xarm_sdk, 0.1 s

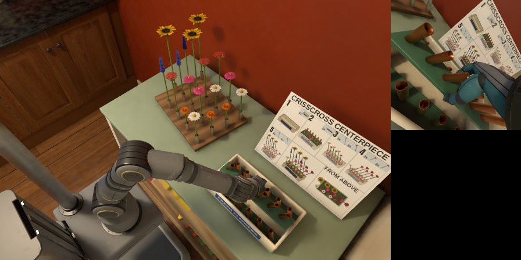R 459 -271 98, -1 -6 -100, 100 1 -1, 46, tips 13 14 105, 18 72 106, 3 73 105. Base. Camera 55 -422 1017, 38 44 -81, 75 -67 -1
arm.set_servo_cartesian([459.2, -270.7, 97.6, -179.6, 3.7, 90.7])
arm.set_gripper_position(486)
arm.move_thumb(12.9, 13.8, 104.7)
arm.move_index(17.9, 72.4, 105.7)
arm.move_middle(3.0, 72.7, 105.2)
base.move(0.0, 0.0, 0.0)

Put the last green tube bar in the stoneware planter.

arm.set_servo_cartesian([459.0, -270.7, 98.7, -179.6, 3.8, 90.7])
arm.set_gripper_position(328)
arm.move_thumb(14.9, 42.9, 96.4)
arm.move_index(17.5, 53.8, 103.9)
arm.move_middle(3.2, 60.3, 103.1)
